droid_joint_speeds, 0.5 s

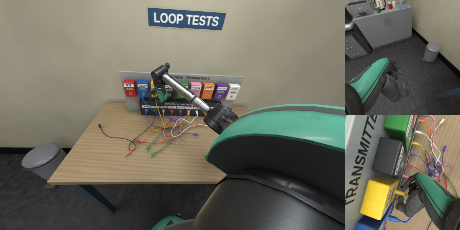R joints 49 45 -26 80 38 -92 160, 620 -421 172, 76 13 -64, -49 -52 -70, 7, tips 19 30 107, 18 60 108, 7 45 64, -10 43 56, -22 42 52. L joints 70 116 -90 123 60 -30 85, 374 477 144, 28 -38 -88, -68 -73 10, 12, tips 17 -28 106, 18 -66 108, 6 -44 75, -10 -40 66, -22 -39 59. Torso joints 293. Base. Head -43 37. Camera 97 -59 558, 54 -54 -64, -68 -73 5

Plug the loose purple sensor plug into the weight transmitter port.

[-0.25, 0.31, 0.15, 0.53, 0.21, -0.23, -0.12, 0.89, -0.002, 0.001, 0.000, 0.000, 0.005, 0.000, 0.000, -0.002, 0.018, 0.000, -0.005, 0.016, 0.000, -0.007, 0.012, -0.20, 0.32, -0.59, -0.07, -0.18, 1.03, -0.41, 0.88, 0.000, 0.000, 0.000, 0.000, 0.000, 0.000, 0.000, 0.000, 0.000, 0.000, 0.000, 0.000, 0.000, 0.000, 0.000, 0.002, 0.000, 0.000, 0.000, 0.00, 0.00]
